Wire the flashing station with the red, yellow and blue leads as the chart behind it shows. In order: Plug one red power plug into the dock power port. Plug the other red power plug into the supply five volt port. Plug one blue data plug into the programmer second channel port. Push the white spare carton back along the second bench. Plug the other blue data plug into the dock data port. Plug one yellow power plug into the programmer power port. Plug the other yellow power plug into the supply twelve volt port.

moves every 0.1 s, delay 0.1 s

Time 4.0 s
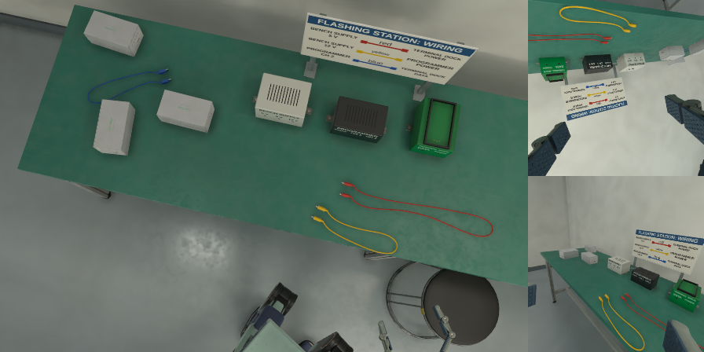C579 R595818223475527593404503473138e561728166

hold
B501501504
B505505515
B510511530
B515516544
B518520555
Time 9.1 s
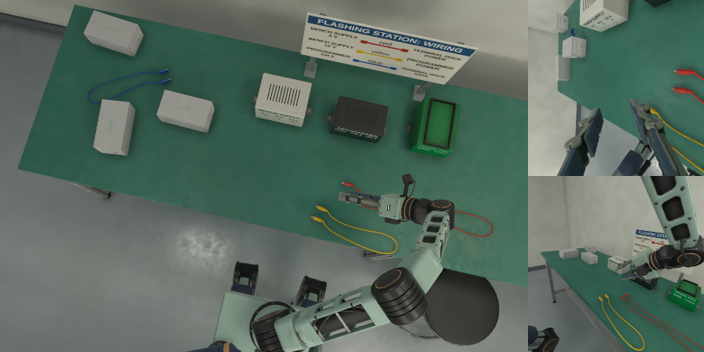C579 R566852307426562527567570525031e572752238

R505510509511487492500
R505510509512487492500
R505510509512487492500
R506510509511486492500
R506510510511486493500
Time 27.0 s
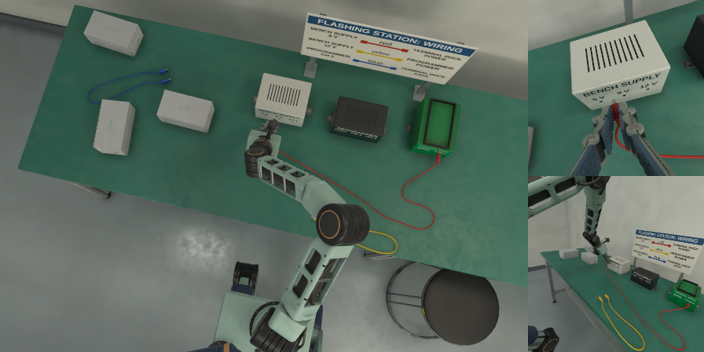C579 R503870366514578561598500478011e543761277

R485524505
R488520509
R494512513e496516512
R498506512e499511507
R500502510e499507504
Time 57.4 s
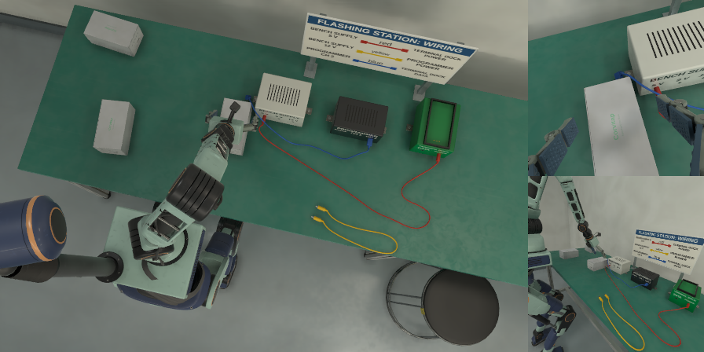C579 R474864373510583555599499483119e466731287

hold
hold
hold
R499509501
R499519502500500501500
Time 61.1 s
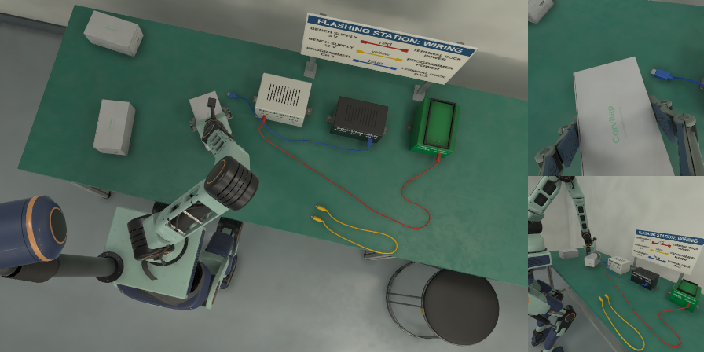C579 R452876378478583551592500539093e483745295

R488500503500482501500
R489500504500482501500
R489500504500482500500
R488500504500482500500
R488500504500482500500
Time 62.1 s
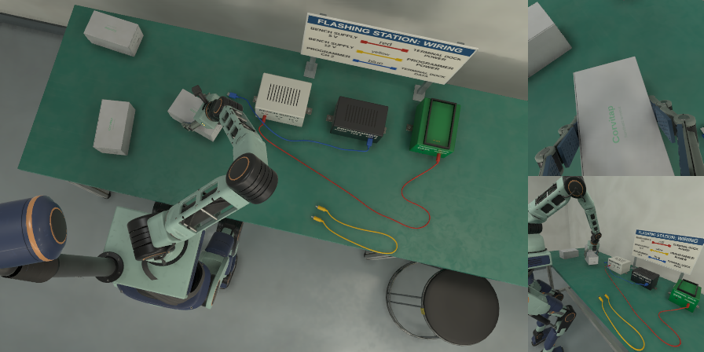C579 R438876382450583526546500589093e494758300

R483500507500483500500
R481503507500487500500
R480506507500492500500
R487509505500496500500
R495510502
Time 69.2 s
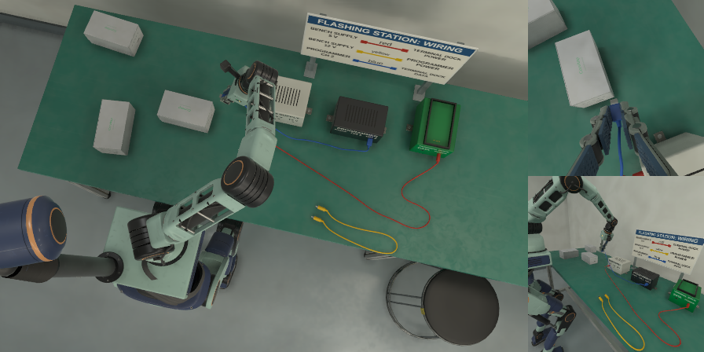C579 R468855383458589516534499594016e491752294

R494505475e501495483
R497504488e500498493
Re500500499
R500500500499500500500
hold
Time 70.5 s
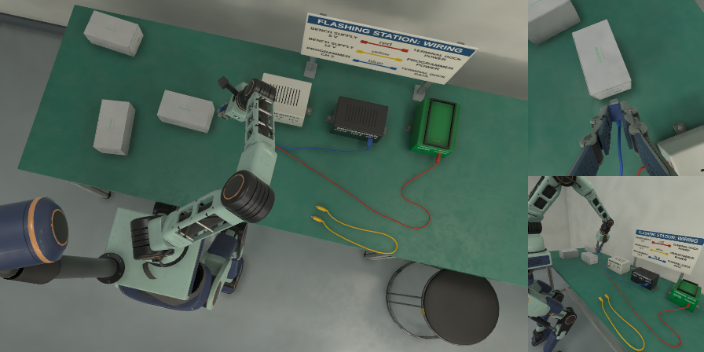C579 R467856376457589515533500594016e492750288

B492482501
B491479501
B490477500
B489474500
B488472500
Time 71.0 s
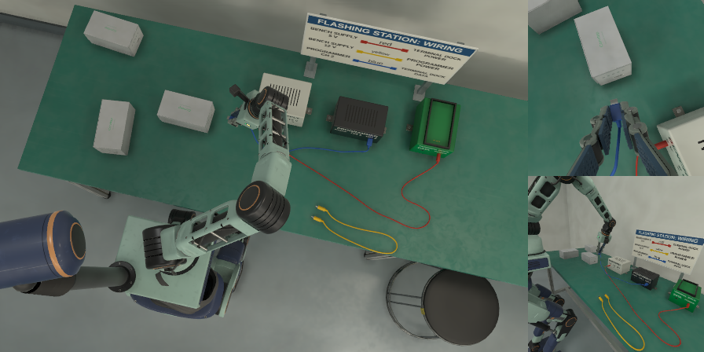C579 R476856369457589515533500594016e501750282

B487469501
B486467501
B485465501
B484464500
B483463500
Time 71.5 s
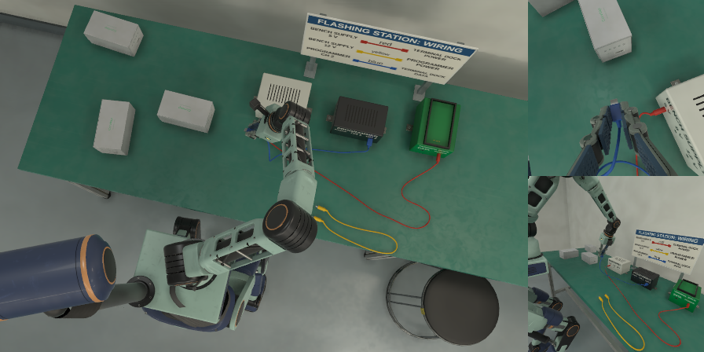C579 R491856359457589515533500594016e516750271

B483462501
B483461501
B483461501
B483461501
B483461501
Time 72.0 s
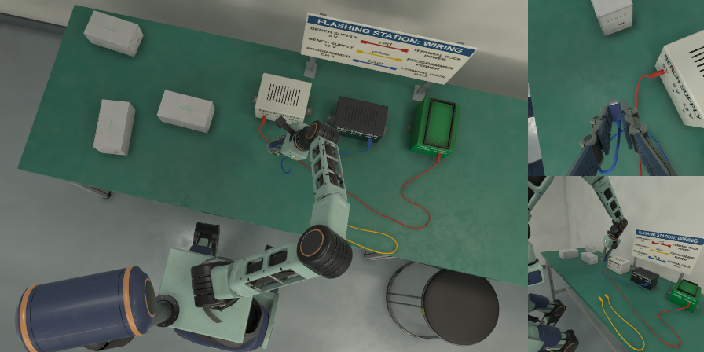C579 R509856345457589515533500594016e535750258

B483461500
B483462500
B484463501
B484464501
B485466500
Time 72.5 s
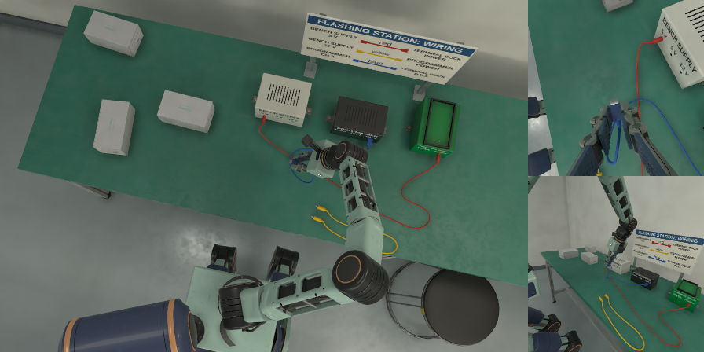C579 R528856332457589515533500595016e553750245

B486467500
B487469501
B488471501
R500500500 B489475500
B490477500
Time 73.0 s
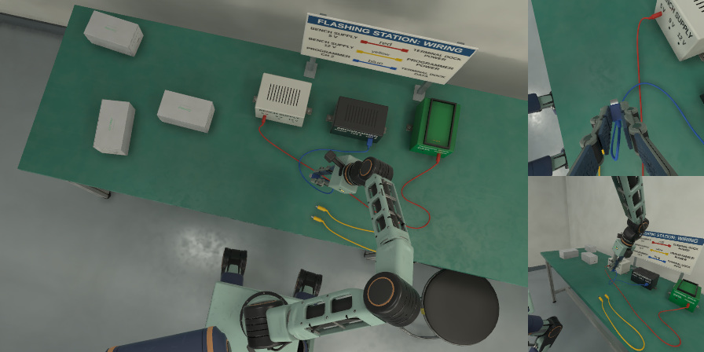C579 R544856321457589515532500595016e571750233

B491480501
B492482501
B493486500
B495489500
B497492500
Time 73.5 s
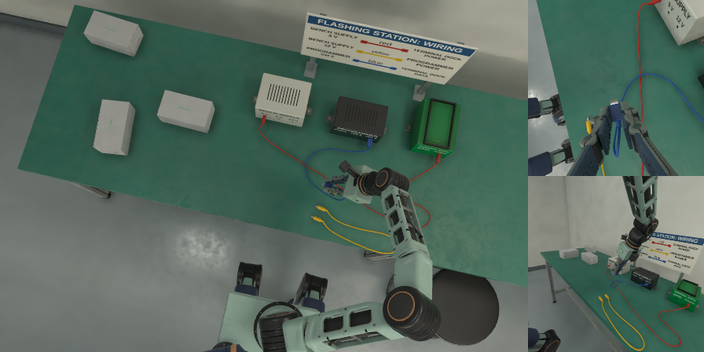C579 R552856315457589515532500595016e578750228

hold
hold
hold
R507498504
R516496507500501500500
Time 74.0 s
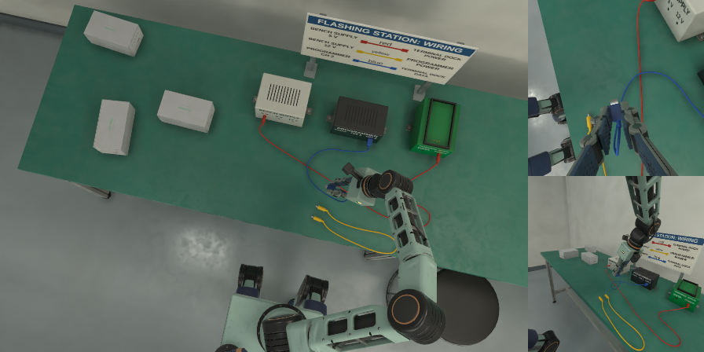C579 R554856314457589515532500595016e580750227

R525494512500504501500
R530492515500509501500
R530493515501513501500
R527494514502516501500
R525495513501518501500
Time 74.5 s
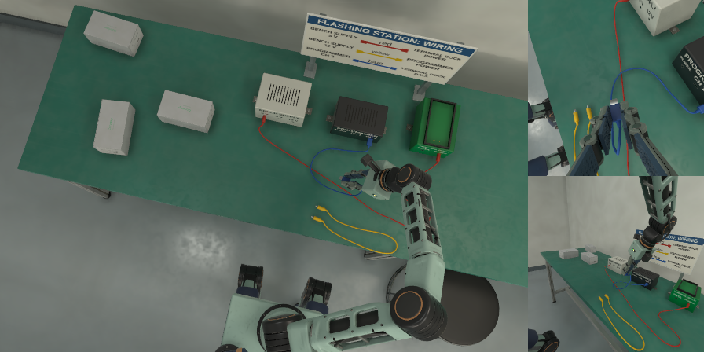C579 R568853321458588521546501589016e582753227

R524496512501519500500
R521497511501518500500
R521498510502518501500
R520499510502518501500
R519500510502518501500
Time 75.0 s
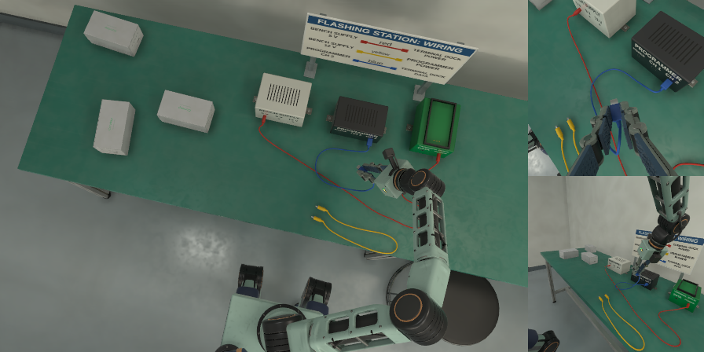C579 R579851327465587534571501571016e581752226

R518501510502518500500
R519502510501518500500
R519504509501518501500
R519505509502518501500
R518507509502518500500
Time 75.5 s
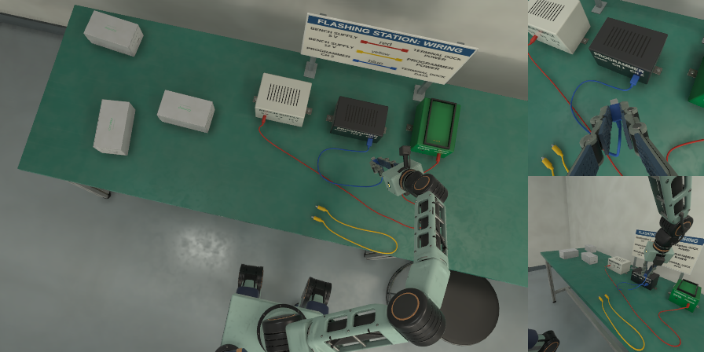C579 R590853333478585547592501540016e579750227

R518508509502518500500
R518510509502518500500
R519511509502518499500
R519512510502518499500
R520514511502518500500
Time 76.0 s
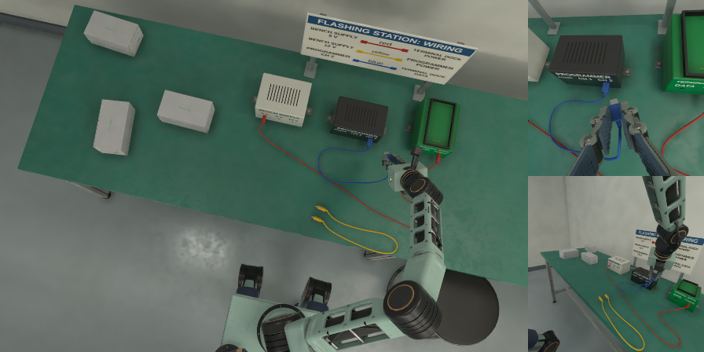C579 R599857337493584554599501511016e577749231

R522517511502518500500
R523518511501516499500
R520517509501511499500
R515514507500506499500
R508507504
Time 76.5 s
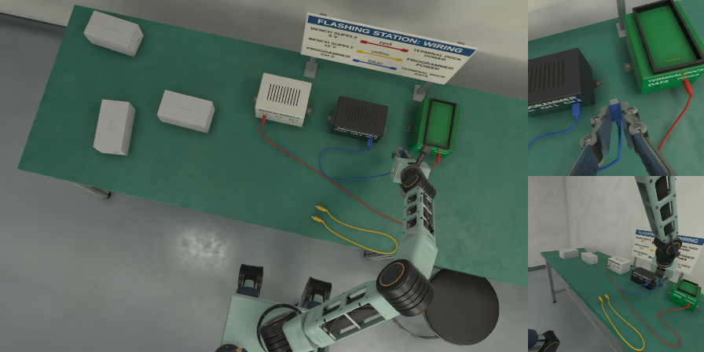C579 R610866343509583556598501482016e575752242

R502502501
hold
hold
R508506498
R518513495
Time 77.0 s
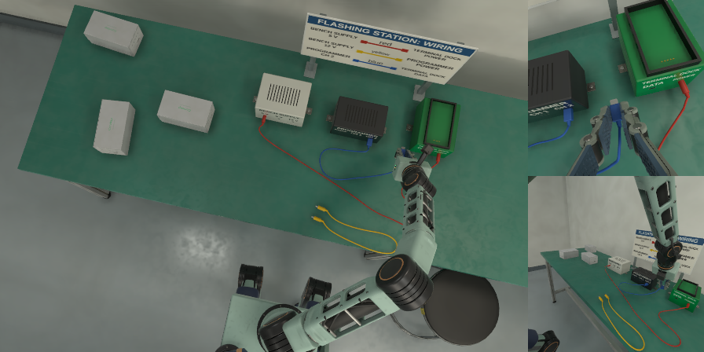C579 R612868344511583555598500480016e575754244

R530520491
R535523491
R533522496
R527517503
R517509508
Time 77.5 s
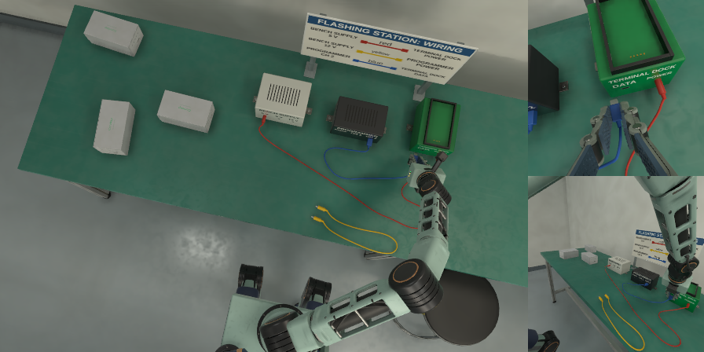C579 R627878341510583555598501480016e585765242

R508503510
R503500510
R502499509
R501499509
R501499511
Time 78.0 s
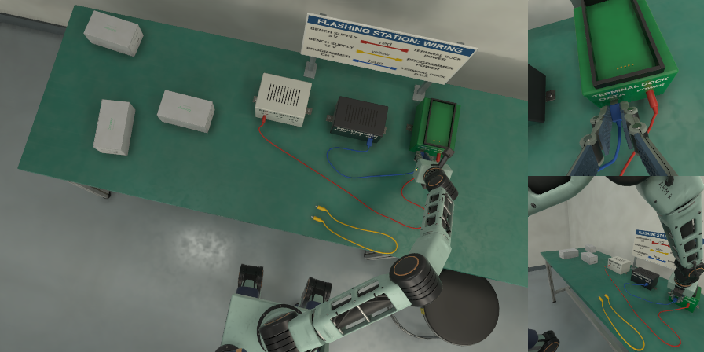C579 R632881345511583555598500480016e587771246

R502499513
R502499515
hold
R501499510
R500500505
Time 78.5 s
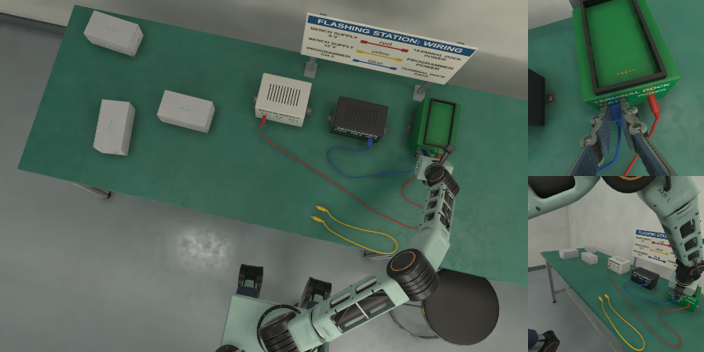C579 R633881347510584553598501480016e586772248

R499500500502500499500
R498500499
hold
hold
R498500500500499500513
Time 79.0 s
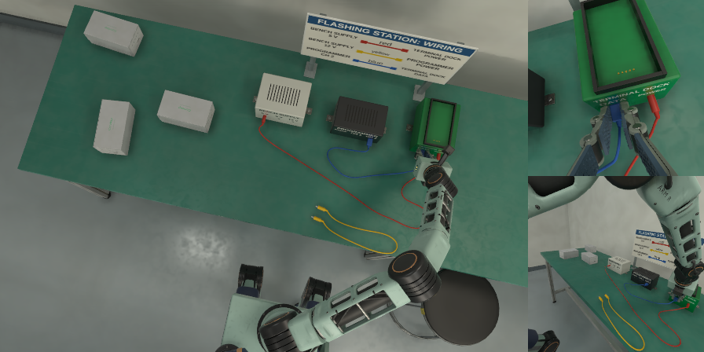C579 R633881347512583555598500479016e586771247

hold
hold
hold
R500498499
R499493495
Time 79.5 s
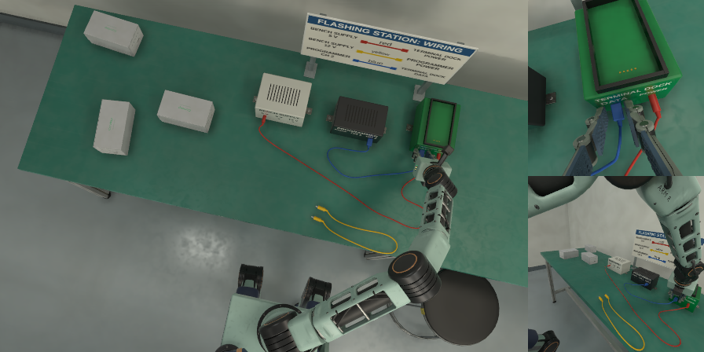C579 R632881347511583555598500480029e586771247

R497486490
R489479483500497500500
R481477478500493500500
R471481477500488500500
R463488478501484501500
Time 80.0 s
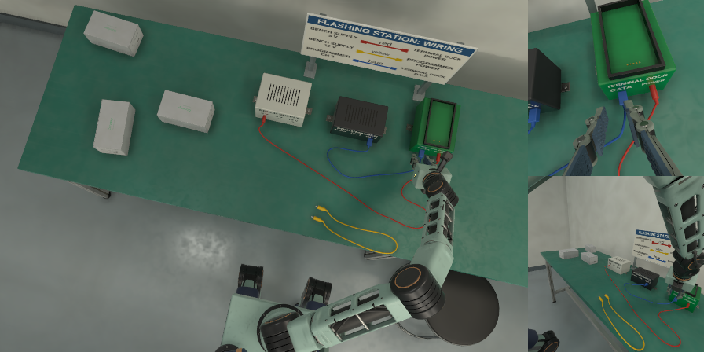C579 R626871339508582556599499487029e585763239

R461493481501482501500
R464495482501481501500
R466497484501481501500
R468499485501481501500
R469500485501481501500
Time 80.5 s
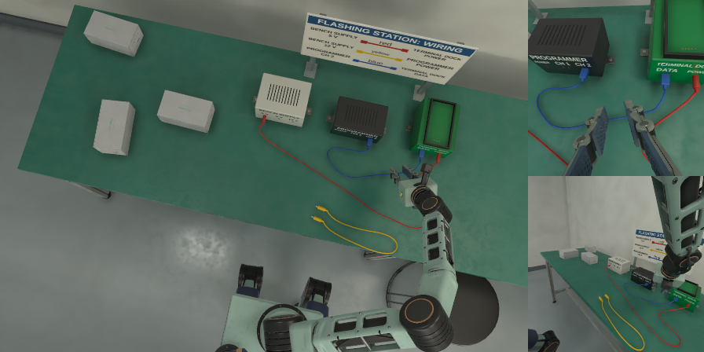C579 R605867328487581557597499523029e589759220

R470500485501481502500
R471500486501481502500
R471500486501481501500
R471501486501482501500
R471502485500482502500
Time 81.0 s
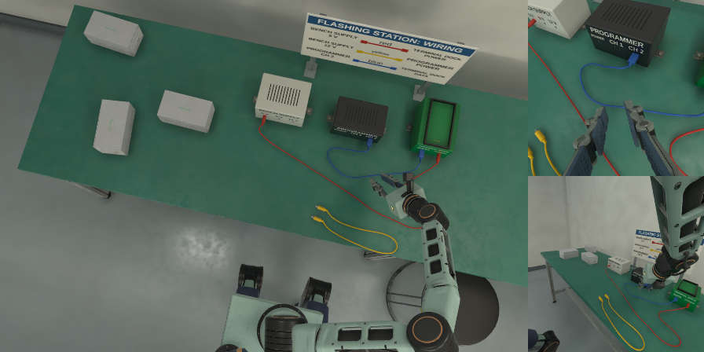C579 R590867320468579551584499554029e592763213

R470503485500481502500
R469503485501481501500
R468504485501482501500
R468506484501482502500
R466508483500482502500
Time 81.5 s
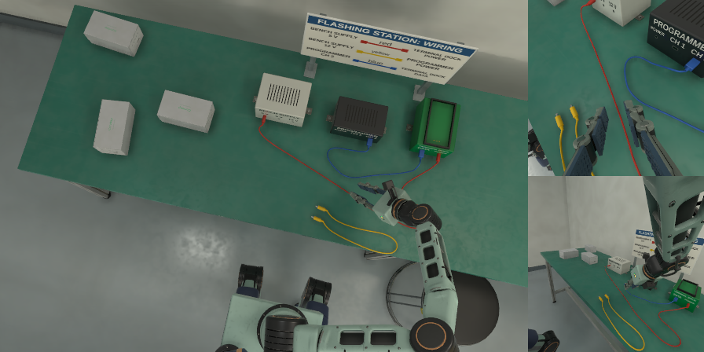C579 R575868312452578540563499577029e594767211

R464509481500482501500
R462511481500483501500
R464512482500485502500
R471511485500491501500
R479508490500496500500
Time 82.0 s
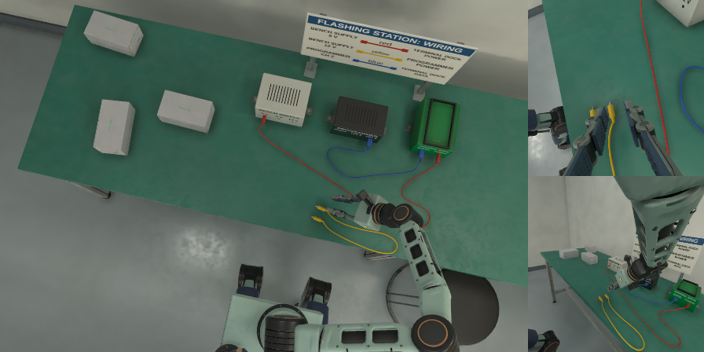C579 R556874302440577524538500593029e596771212

R490504495
R497501498
hold
hold
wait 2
R500508502
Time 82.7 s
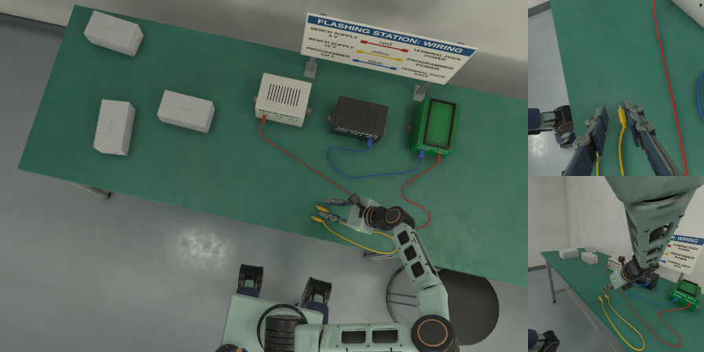C579 R552875300440577523536500593029e596770212

R499516503499501499500
R499522503
R498523502
R500520501
R500513501500500499500
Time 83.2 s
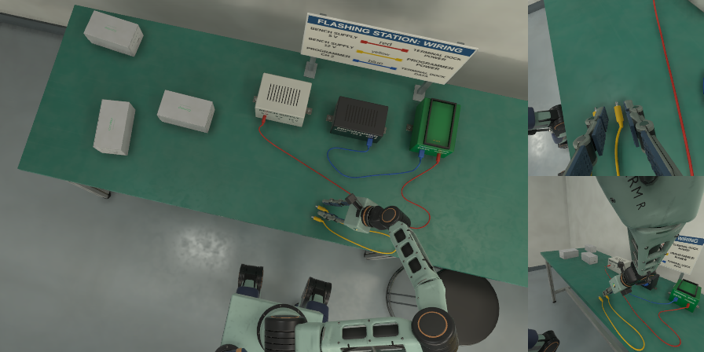C579 R551884301441577523537500593029e598775216

R500506500
hold
hold
R500500500500500500471
hold
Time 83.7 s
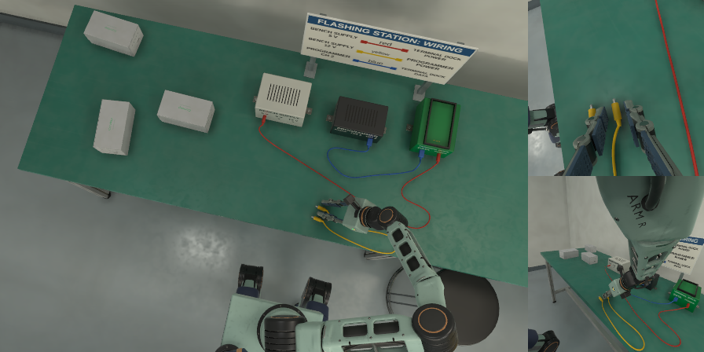C579 R551888302442578523537500593029e598777217

hold
hold
hold
hold
hold
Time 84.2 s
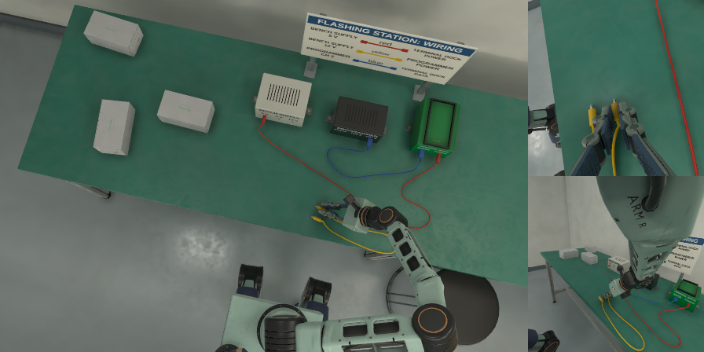C579 R551888302442578523537500593011e598777217

hold
R500491500e499496495
R500481501500501500500e496489492
R501471505500506500500e492480490
R502467510500510500500
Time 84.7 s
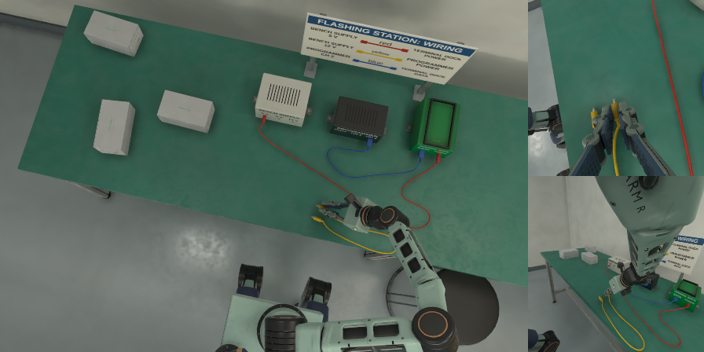C579 R551880303443578525540500592010e597772215

R504470515500514500500
R504477519500517501500
R505481521501519501500
R505484520501519500500
R505487520500519500500
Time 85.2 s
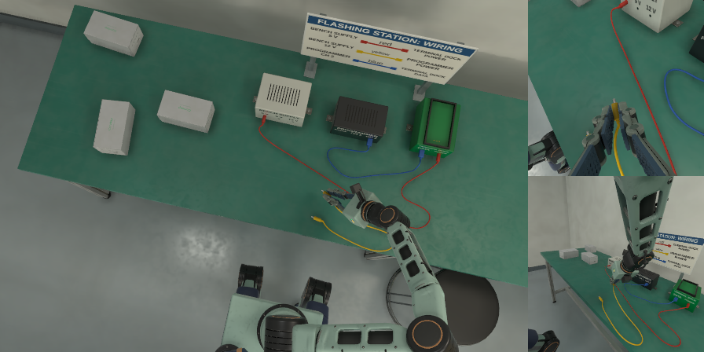C579 R553868311452578540564500577010e591762212

R505490520500519500500
R506492520501519500500
R505493520501519499500
R505495521500519499500
R505496521500519500500
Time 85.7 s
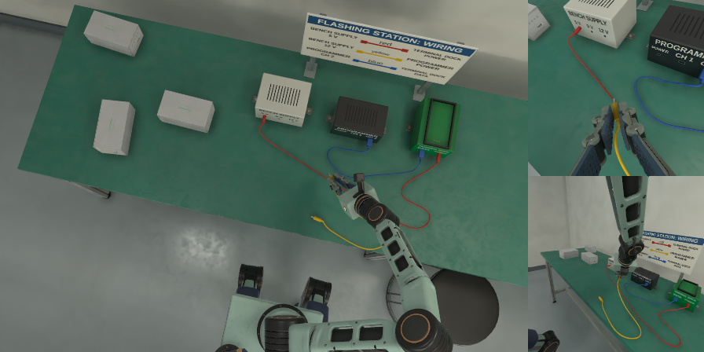C579 R556863323471578555589500547010e581750219

R506497521501519500500
R506499521501518500500
R505501522500519499500
R506501523500519499500
R506501524500519499500
